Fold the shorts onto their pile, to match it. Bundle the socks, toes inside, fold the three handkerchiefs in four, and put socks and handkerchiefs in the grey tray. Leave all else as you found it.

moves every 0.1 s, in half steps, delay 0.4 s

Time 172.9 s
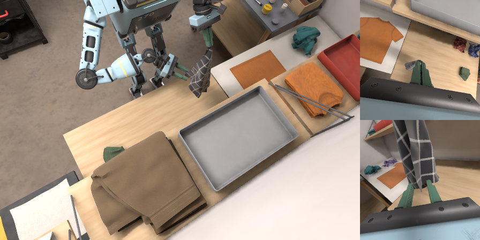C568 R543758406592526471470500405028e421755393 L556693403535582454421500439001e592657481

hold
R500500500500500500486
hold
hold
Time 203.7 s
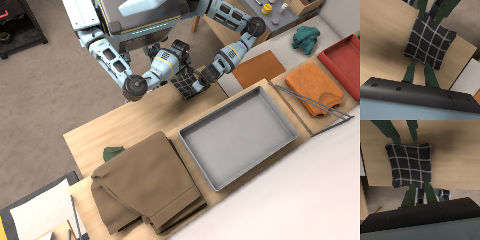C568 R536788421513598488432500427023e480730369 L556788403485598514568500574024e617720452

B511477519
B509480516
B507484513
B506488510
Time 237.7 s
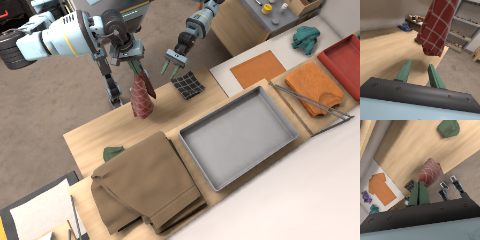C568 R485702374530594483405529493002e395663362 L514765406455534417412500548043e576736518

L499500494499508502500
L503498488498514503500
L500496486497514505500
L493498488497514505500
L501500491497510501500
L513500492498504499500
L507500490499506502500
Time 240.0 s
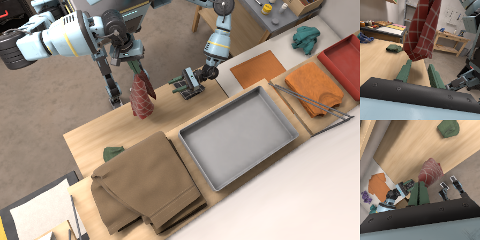C568 R485702374530594483404529493002e395663362 L521764390408516463463500593043e577704467

L484500473498532506500e444554435
L483500472498532506500e431558433
L483500475499530504500e421556434
L486500481499522504500
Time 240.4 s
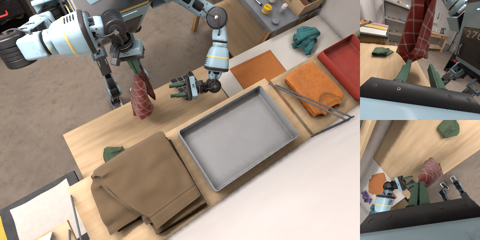C568 R485702374530594483405529493002e395663362 L520764384401512488487499599043e569713454

L490498489499514502500
L495500497499506502500
hold
hold
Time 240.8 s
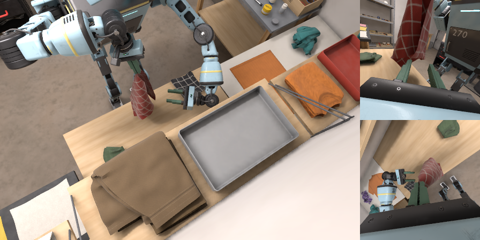C568 R485702374530594483405529493002e395663362 L516764379401508512512500599043e555725439

hold
hold
hold
L501500498
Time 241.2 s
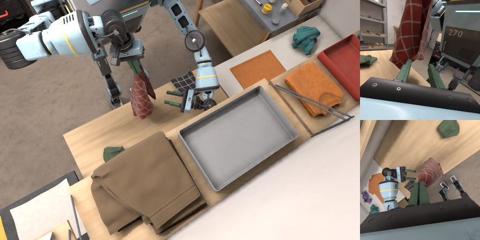C568 R485702374530594483405529493002e395663362 L515763377402507519519500598043e548729434

L499500497
hold
hold
hold
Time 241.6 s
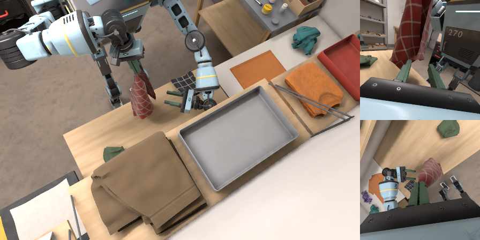C568 R485702374530594483405529493002e395663362 L515763377402507518518500598043e548729434

L483502493
L465506487
L454506494
L452504504500500500497
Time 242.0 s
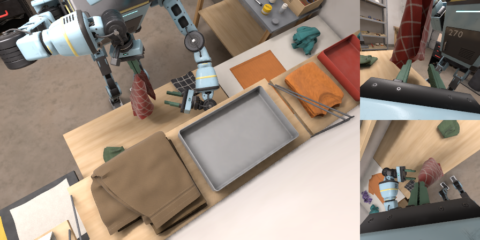C568 R485702374530594483405529493002e395663362 L515763377402507518518500598043e547729434

L457502510
L465500510
L480500506
hold
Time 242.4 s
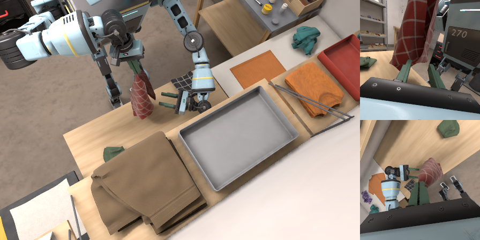C568 R485702373530594483405529493002e395663362 L507764375402507519519500598043e546729433

hold
L502500501501500498488
hold
hold
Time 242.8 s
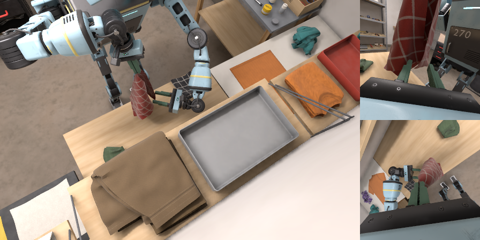C568 R485702374530594483405529493002e395663362 L500765377402507518519500598040e550726435

hold
L500500500500500500488
hold
L501500503499500502484
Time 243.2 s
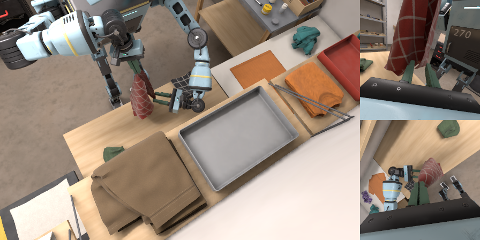C568 R485702374530594483405529493002e395663362 L500765377402507518518500598028e550725435

hold
hold
hold
hold
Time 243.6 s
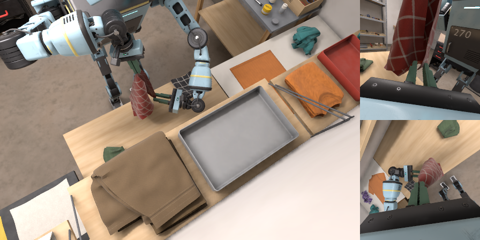C568 R485702374530594483405529493002e395663362 L500765377402507518518500598009e550725435

hold
hold
hold
hold
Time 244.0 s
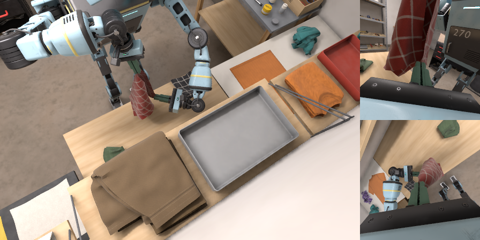C568 R485702374530594483405529493002e395663362 L501765378402507518518500598001e551726436

R498500499503504499500 L508492505501498496500
R495500497507510497500 L518484512501492491500
R491500496510516495500 L530474517500488486500
R486500496513520494500 L535468523499486483500e558430547
R484500495515522495500 L537462524498482482500
R484500495515522495500 L536460526499482480500
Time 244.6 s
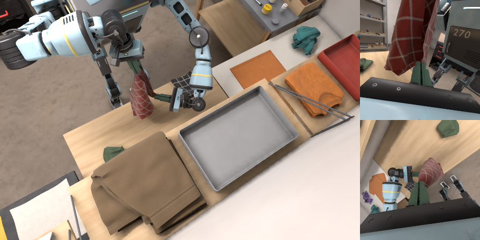C568 R484702373530594484405530496002e395663362 L502764378402509517517500599001e552724437

R484500495515522495500 L533460526499484480500
R484500495515522495500 L531458525499482480500
R484504495517522497500e477506499 L529458526503482478500e533446570
R483508496520522499500e478504500 L529458526504482476500e528448571
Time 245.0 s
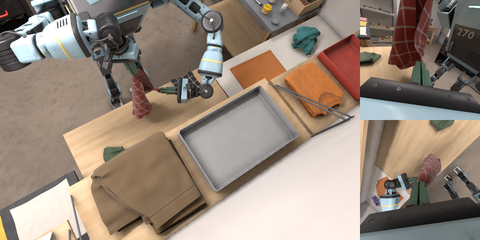C568 R481702372532594489407533514002e391665361 L509756383402522504504499600001e565710447

R482512498519522500500e481510497 L527458527504482476500e522452569
R482516495519524500500 L527456527504482476500e515452565
R482522495519524500500 L523456527505482477500e511456564
R483522496519524500500 L517456525506482476500e506458561
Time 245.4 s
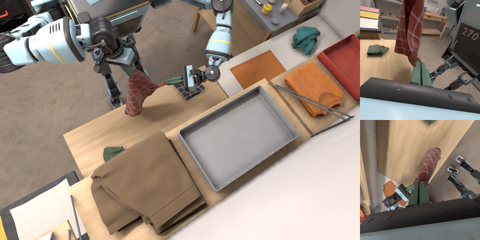C568 R478703371533594495412533533002e386667360 L516747389408538491490499600001e573696462

R487524498519524500500 L512462522506482476500e499456552
R487522501518522502500 L508466520508482474500e494456542
R487524501516520505500 L504470519510484473500e491460532
R488526500514520507500 L501472517512484474500e488460526
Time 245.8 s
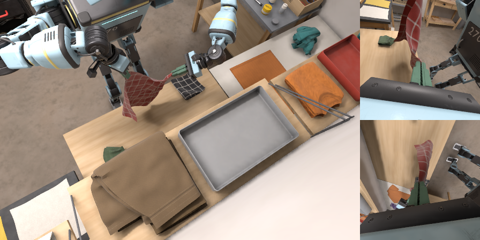C568 R474707370533594503419526553002e381669359 L521737395418554480476499597001e577686477

R488528500514520504500 L501472517512484474500e485460519
R490528501514520504500 L501472517512484474500e483460515
R491532503514520507500 L501476517512484474500e482464510
R492530505513520506500 L501480517511486476500e483468508
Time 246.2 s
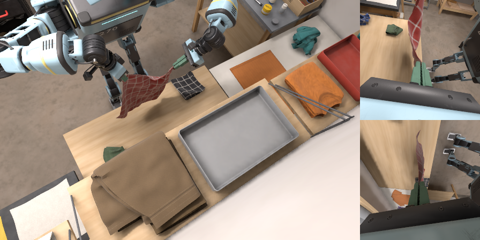C568 R471712370531594510429516569002e378672358 L523730400433570474463499593001e576677487

R495526504511516505500 L501484513510488480500e486474503
R496520502508512503500 L499488509507490486500e488482500
L499494504
R500502500502502501500
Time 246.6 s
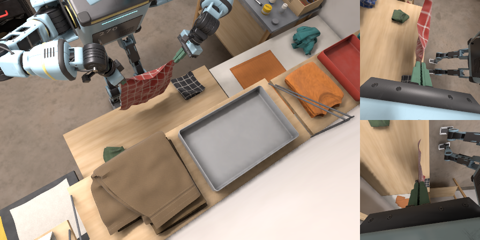C568 R469719371529594516440505580002e377675358 L523724403451583474451499587001e573668491

hold
hold
hold
hold
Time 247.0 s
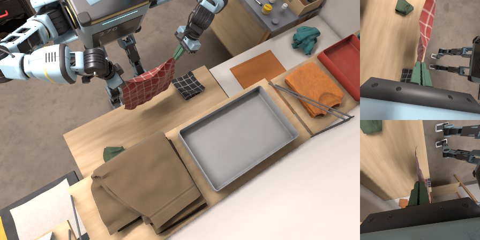C568 R468722371529594518446500584002e376677357 L523722405460588475446500584001e570664491

hold
hold
hold
hold
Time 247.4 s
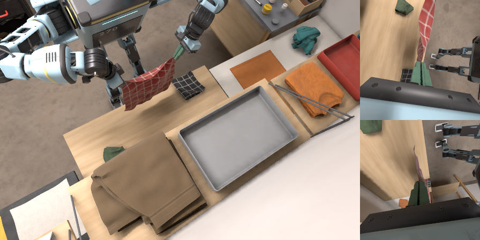C568 R468722371529594519446500584002e376677357 L523722405460588475447500585001e570664491

hold
hold
hold
hold
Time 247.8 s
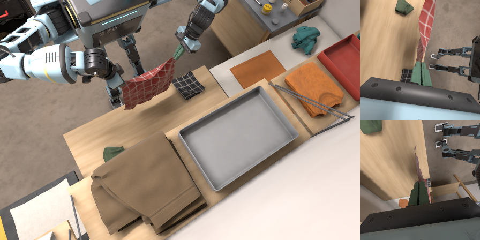C568 R469722371529594519446500584002e376677357 L523722405460588475447500585001e570664491

hold
hold
hold
hold
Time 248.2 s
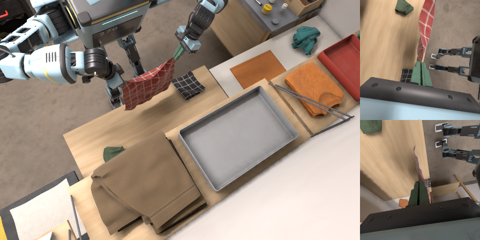C568 R469722371529594519446500584002e376677357 L523722405460588475447500585001e570664491

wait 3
R491500511 L493500510e507510504
R483502522 L486500525e513518513
R474502536 L479502539e518528524
R468504546 L474504550e519534526
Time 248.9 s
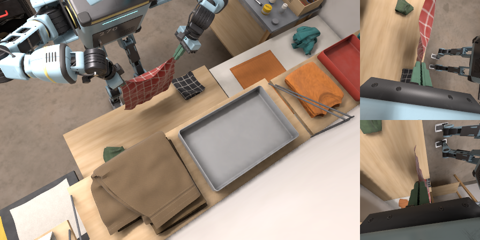C568 R469722371529594519446500584002e376677357 L523722405460588475447500585001e570664491

R465506549 L472508554e520538528
R467510547 L473512552e519538526
R469522544 L477522547503500499500e518542519
R473532537 L478532541e515534514
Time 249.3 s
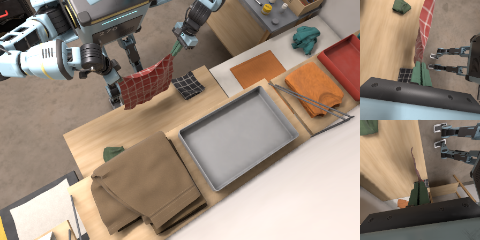C568 R464722377529594518446500584002e373676358 L519722411460588474446500584001e573668495

R479542529 L482544531
R485552519 L489552521
R492560512 L495558511
R497560505 L498558503
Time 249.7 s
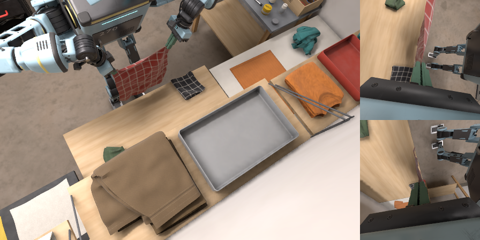C568 R457726387529594518446500584002e366677360 L514726422460588475446500584001e577677500

R500560500 L501560498
R503558495 L503560495
R503558492e510516492 L504558493
R504558491 L505558492
